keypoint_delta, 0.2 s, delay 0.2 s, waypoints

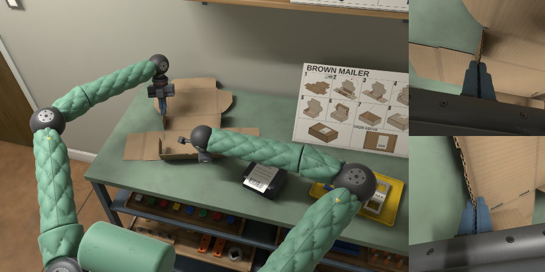R -70 1117 958, 0 90 43, 0 -43 90, 3. L -257 1097 1196, -1 91 -41, 100 1 0, 2. Base. Camera 2100, -5 73 69, 100 7 0

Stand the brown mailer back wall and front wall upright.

R498485555501513434501528429 L500481440496519568505520569 B499500500
